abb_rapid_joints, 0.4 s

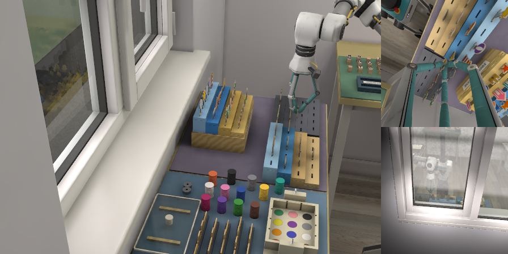R joints 147 34 -96 119 121 -89 77, 557 -51 99, 1 0 -100, 99 10 1, 0, tips 0 -8 198, 4 3 199, -4 3 199. Torso joints 96. Base. Camera 453 1395 937, 26 -80 -54, -95 -31 0
MoveAbsJ [146.6,33.8,-95.5,118.5,120.8,-88.8,77.2], vmax, fine, tool0;
g_MoveTo 0.0;
Set_thumb [0.0,-8.4,198.1];
Set_index [4.2,2.6,198.9];
Set_middle [-4.1,2.6,198.5];
Set_torso [95.9];
Set_base [0.0,0.0,0.0];

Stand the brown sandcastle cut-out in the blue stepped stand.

MoveAbsJ [148.4,20.6,-92.6,117.5,124.5,-84.1,88.5], vmax, fine, tool0;
g_MoveTo 8.1;
Set_thumb [0.0,3.5,193.5];
Set_index [-12.5,-7.8,190.7];
Set_middle [11.3,-6.3,190.8];
Set_base [-0.1,0.0,0.0];
